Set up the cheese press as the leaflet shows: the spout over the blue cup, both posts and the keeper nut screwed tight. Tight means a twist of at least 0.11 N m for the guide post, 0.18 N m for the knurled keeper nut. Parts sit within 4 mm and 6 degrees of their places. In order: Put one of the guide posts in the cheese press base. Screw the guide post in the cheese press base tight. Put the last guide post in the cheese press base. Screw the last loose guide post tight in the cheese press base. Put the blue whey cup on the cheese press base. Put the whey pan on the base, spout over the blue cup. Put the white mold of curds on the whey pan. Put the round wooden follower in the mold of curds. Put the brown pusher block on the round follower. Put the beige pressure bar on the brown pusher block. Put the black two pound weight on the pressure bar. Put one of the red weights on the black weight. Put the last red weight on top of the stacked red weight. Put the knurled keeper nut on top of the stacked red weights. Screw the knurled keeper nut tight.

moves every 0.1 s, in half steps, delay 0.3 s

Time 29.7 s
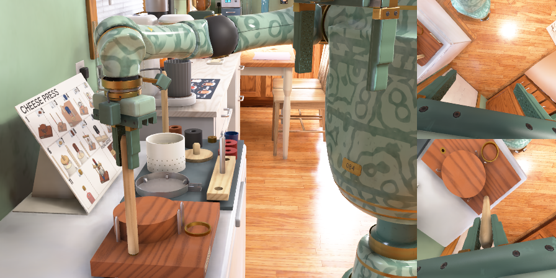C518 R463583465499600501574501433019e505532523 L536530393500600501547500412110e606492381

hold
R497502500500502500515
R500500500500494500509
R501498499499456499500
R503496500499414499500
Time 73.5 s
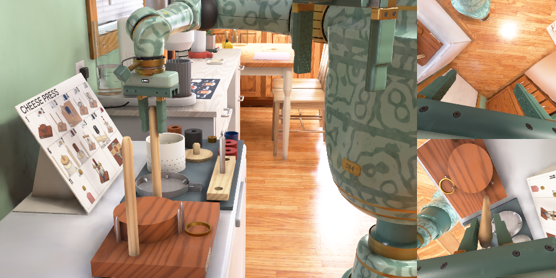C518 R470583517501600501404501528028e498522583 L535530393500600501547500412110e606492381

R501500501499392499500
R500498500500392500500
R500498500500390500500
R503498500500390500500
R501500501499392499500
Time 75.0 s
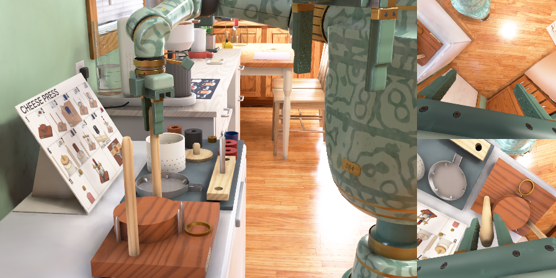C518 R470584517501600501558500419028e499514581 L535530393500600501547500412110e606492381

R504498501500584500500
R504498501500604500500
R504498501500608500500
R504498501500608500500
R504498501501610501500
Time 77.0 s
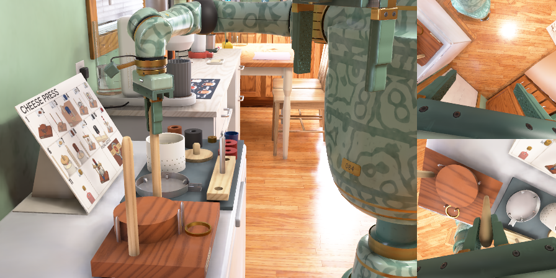C518 R471584517501600501460500592019e498525583 L535530393500600501547500412110e606492381

R501498501501608499500
R501498501501608499500
R501498501501608499500
R503498503501608499500
R503498503501608499500
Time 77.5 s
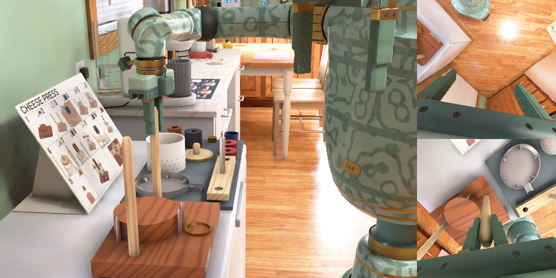C518 R471584517501600501555499584019e498530583 L535530393500600501547500412110e606492381

R503498503501608499500
R503498503501608499500
R503498503501606499500
R503498503501608499500
R503500503501608499500
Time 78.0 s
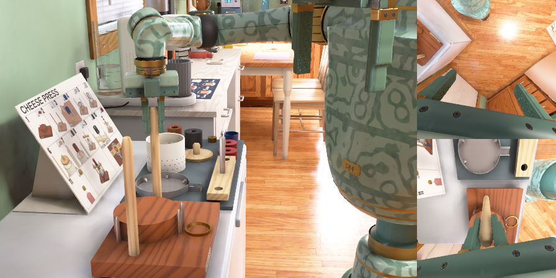C518 R471584517500600501600500500019e499535583 L535530392500600501547500412110e606492381

R504500504499600499500
R504500504499564499500
hold
hold
hold
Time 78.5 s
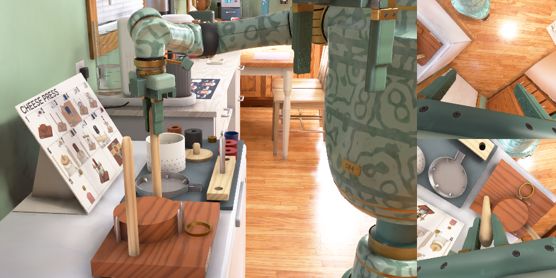C518 R470584517501600501560500420019e499541581 L535530392500600501547500412110e606492381

R501498501499500499515
R501498501499492499509
R501498499500452500500
R501500499500412500500e499488501
R500498500500390500500
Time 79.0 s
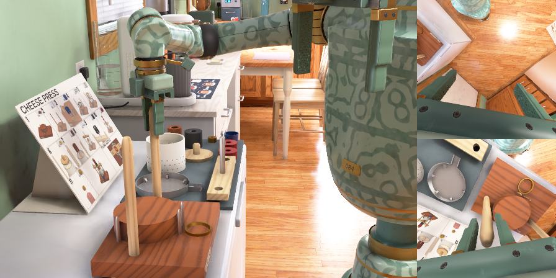C518 R470584517501600501556500417034e499541581 L535530393500600501547500412110e606492381

R500500500499388499500
R500498500497388500500
R503498500499388501500
R503498500499386501500
R501498501500386500500
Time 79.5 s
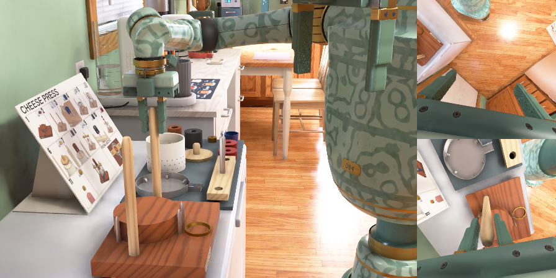C518 R470584517502600501599499486028e499537582 L535530393500600501547500412110e606492381

R500498500500388500500
R500498500500388500500
R501500501499386499500
R501500501499388499500
R501498501499388501500
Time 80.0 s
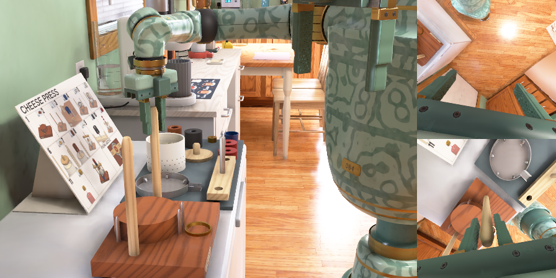C518 R470584517501600501563499578028e498531583 L535530393500600501547500412110e606492381

R500498500499388501500
R500498500499388499500
R501498499499388499500
R503498500499388501500
R501500501499386501500
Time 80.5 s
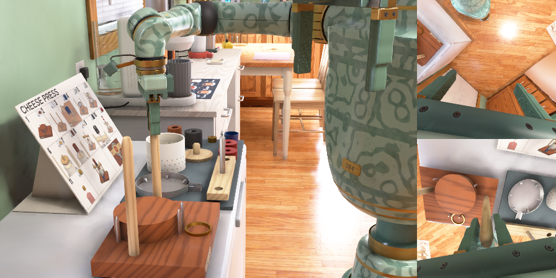C518 R471584517501600501465499594028e498526583 L535530393500600501547500412110e606492381

R501498501499388499500
R500498500499388499500
R500500500500388500500
R501500501500394500500
R501498501500432500500
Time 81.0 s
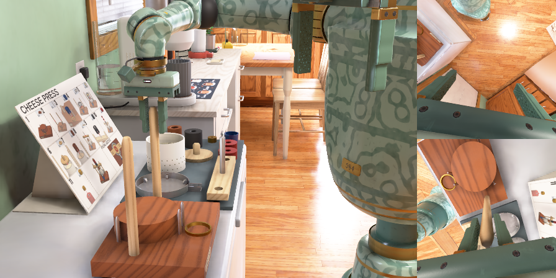C518 R471584517501600501402501519028e498522583 L535530393500600501547500412110e606492381

hold
R500498500500496500500
hold
hold
R503500500500502500472
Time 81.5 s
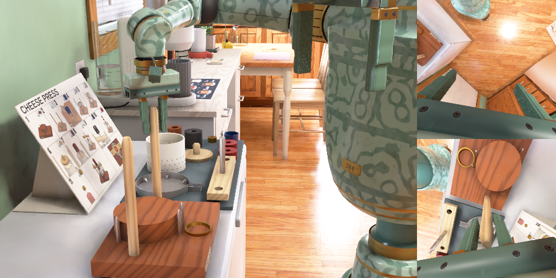C518 R471584517501600501409501459028e499519582 L535530393500600501547500412110e606492381

R501500499500508500500
R501500499500546500500
R503500500500586500500
R503500500500608500500
R501500499500612500500
R501502499500612500500
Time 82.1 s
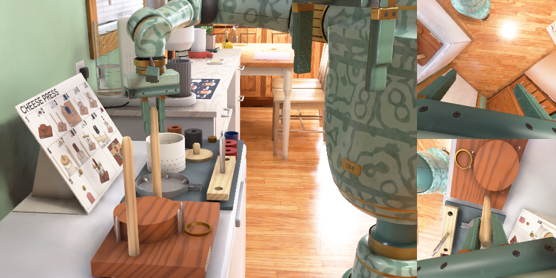C518 R471584517501600501404501471019e498520582 L535530393500600501547500412110e606492381

R503502500500612500500
R503500500500614500500
R501500499501614499500
R503500500501612499500
R503500500500612500500
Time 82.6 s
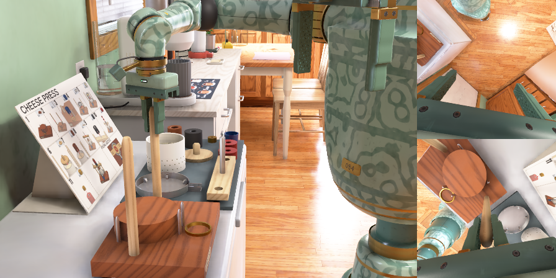C518 R471584517501600501424500565019e498523583 L535530393500600501547500412110e606492381

R501500499500612500500
R501502499500612500500
R501500499500612500500
R501500499501612499500
R501500499501612499500
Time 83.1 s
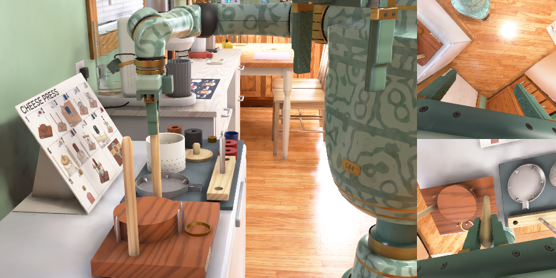C518 R470584517501600501517499599019e498528583 L535530393500600501547500412110e606492381

R501502499501612499500
R501502499501612499500
R501502499501612499500
R501502499501612499500e502530493
R501502499500612500500
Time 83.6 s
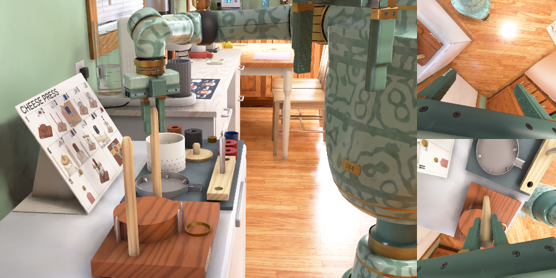C518 R470584517501600501593499537019e498533583 L535530393500600501547500412110e606492381

R501502499499612499500
R501502499499604499500
R501502499499566499500
R501502499499526499500
hold
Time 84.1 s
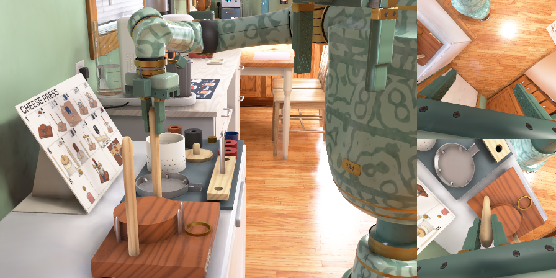C518 R471584517501600501580500440019e499540581 L535530393500600501547500412110e606492381

hold
R501500499499498499515
R501500499499490499509
R500500500499454499500
R501498501499412501500
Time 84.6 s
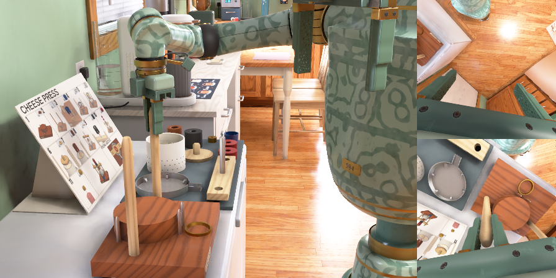C518 R471584517501600501558501419019e499542581 L536530393500600501547500412110e606492381

R501498501499390501500
R501498501499388499500
R500500500499388499500
R500500500500388500500
R501498501499388501500
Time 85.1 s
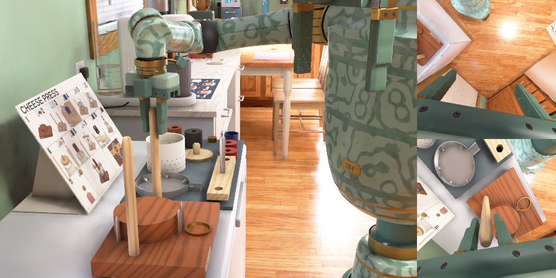C518 R471584517501600501592500460028e499538582 L535530393500600501547500412110e606492381

R501498501499386501500
R500498500500386500500
R500500500500388500500
R500498500499388499500
R501498501499388499500
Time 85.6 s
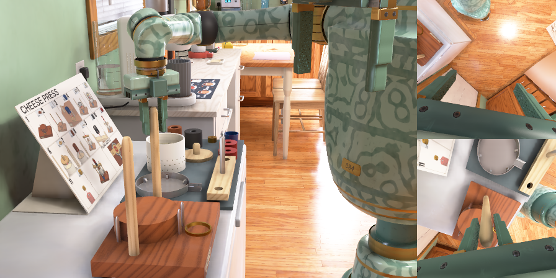C518 R471584517501600501582499558028e498532583 L535530393500600501547500412110e606492381

R501498501499388501500
R503500500499388501500
R501500499499388499500
R500500500499388499500
R500498500499388501500
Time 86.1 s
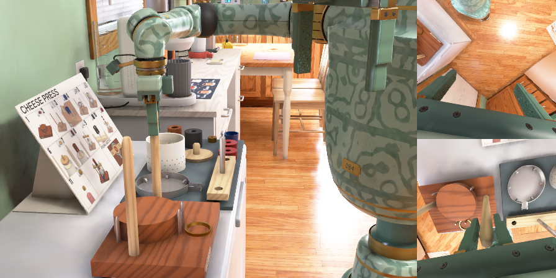C518 R471584517501600501493499600028e498527583 L535530393500600501547500412110e606492381

R501498501499386501500
R500498500500386500500
R500498500499388499500
R500500500499388499500
R501500501500396500500
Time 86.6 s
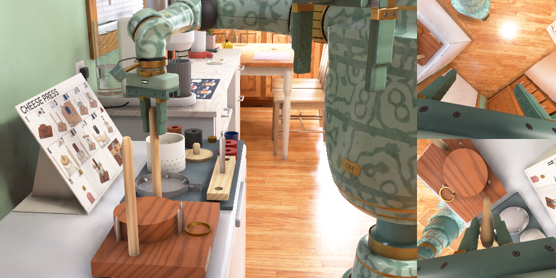C518 R471584517501600501411500545028e498523583 L535530393500600501547500412110e606492381

R503498500500434500500
R501498499500474500500
hold
hold
R501498501500500500472
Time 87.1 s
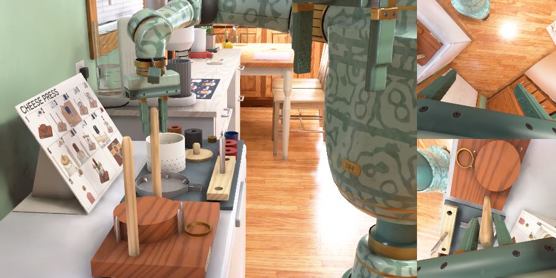C518 R471584517501600501409501459028e498519582 L535530393500600501547500412110e606492381

R501498501
hold
hold
R501500501500508500500
R500500503500546500500
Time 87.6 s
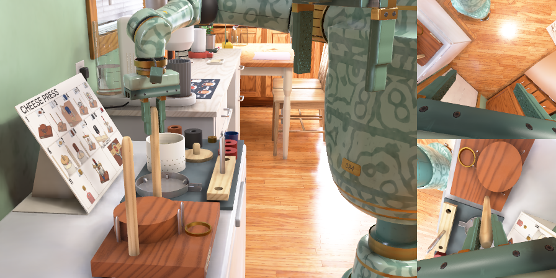C518 R471584517501600501410501456019e498519582 L535530393500600501547500412110e606492381

R500500503500588500500
R501500501500610500500
R501500501501612499500
R501500501501612499500
R501500501501612499500
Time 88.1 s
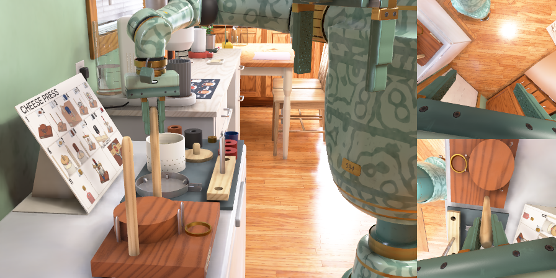C518 R471584517501600501401501487019e498520582 L536530393500600501547500412110e606492381

R501500501501612499500
R501500501500612500500
R504500501500612500500
R503500500501612499500
R503500500501612499500
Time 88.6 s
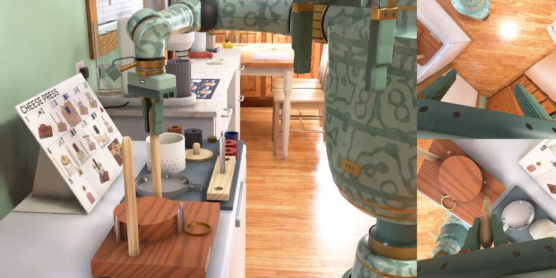C518 R470584517501600501438500578019e498524583 L535530393500600501547500412110e606492381

R503500500500612500500
R503500500501612499500
R503500500501612499500
R503500500501612499500
R503500500501612499500
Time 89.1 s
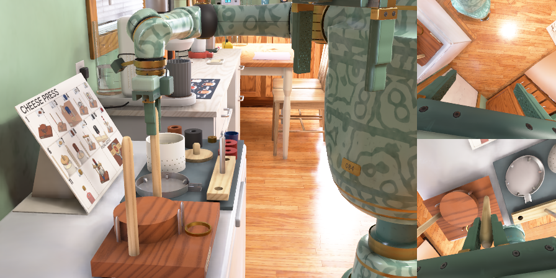C518 R470584517501600501535499594019e498529583 L535530393500600501547500412110e606492381

R501500499501612499500
R501500499501612499500
R501500499501612499500e502530493
R501500499500612500500
R501500499499612499500
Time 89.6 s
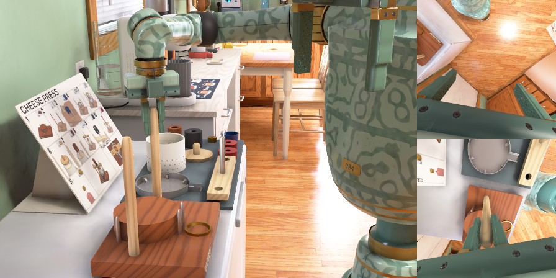C518 R470584517501600501598499519019e499534583 L535530393500600501547500412110e606492381

R500500497499606499500
R500500497499568499500
hold
hold
hold
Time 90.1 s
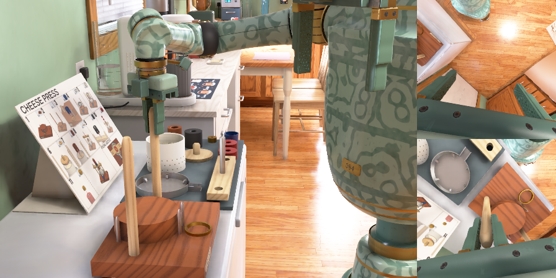C518 R471584517501600501569500427019e499541581 L536530393500600501547500412110e606492381

R500500500499498499515
R501500501499492499509
R501498501500456500500
R501498501499416501500
R501498501497396500500
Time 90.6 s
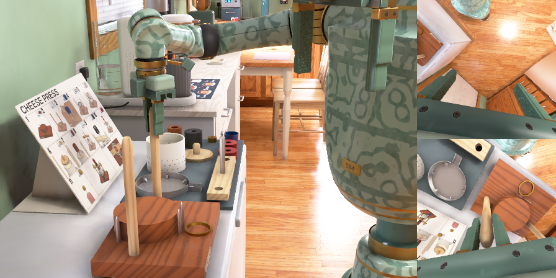C518 R471584517501600501560500420035e499541581 L536530393500600501547500412110e606492381

R500500500499394499500
R500498500500394500500
R500498500500392500500
R500498500499392501500
R500500500499394501500
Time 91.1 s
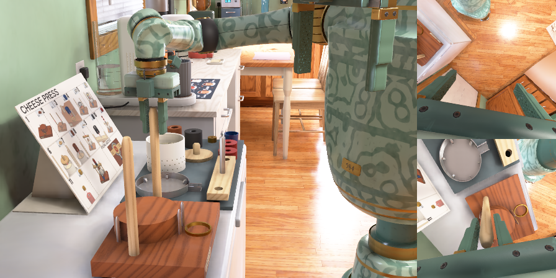C518 R471584517501600501597499477028e499537582 L536530393500600501547500412110e606492381

R501500501500394500500
R501498501500394500500
R500498500499394499500
R500498500499394499500
R501500499499392501500
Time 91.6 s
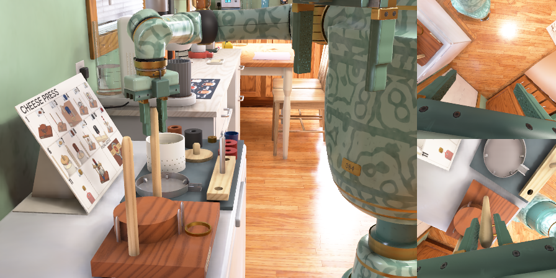C518 R471584517501600501574499568028e498532583 L535530393500600501547500412110e606492381

R501498499499392501500
R501498501500394500500
R500498500499394499500
R500500500499394499500
R501500501500394500500
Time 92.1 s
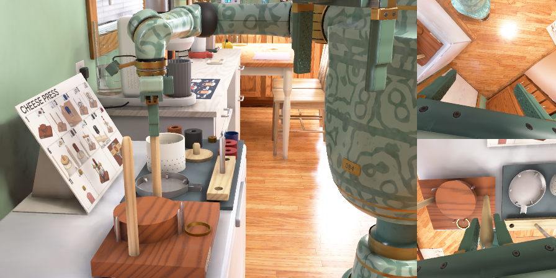C518 R471584517501600501484499599028e498527583 L535530393500600501547500412110e606492381

R501498501499394501500
R500498500497394500500
R500498500499394499500
R500500500500392500500
R501500499500392500500
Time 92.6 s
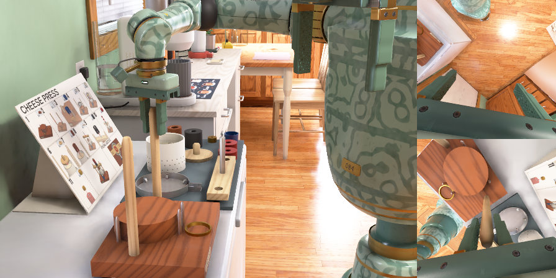C518 R471584517501600501410500543028e498522583 L535530393500600501547500412110e606492381

R503500500500400500500
R501498501500436500500
hold
hold
hold
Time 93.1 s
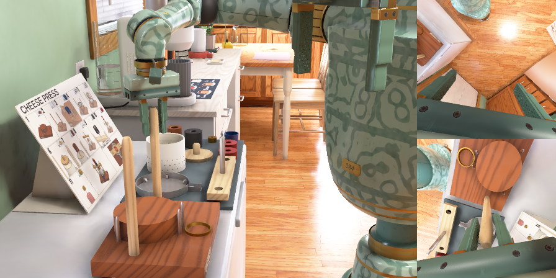C518 R471584517501600501413501451028e498519582 L535530393500600501547500412110e606492381

R501500499500500500472
hold
hold
hold
R501500499500526500500
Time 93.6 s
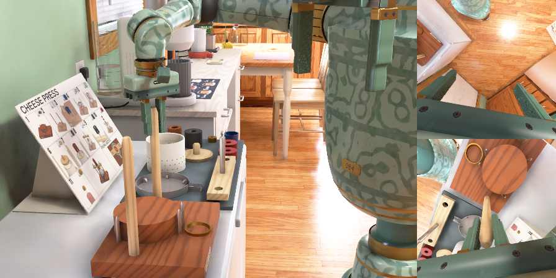C518 R471584517501600501419501442019e499518582 L535530393500600501547500412110e606492381

R501500499500568500500
R500500500500598500500
R500500500500610500500
R503500500500612500500
R503500500500612500500
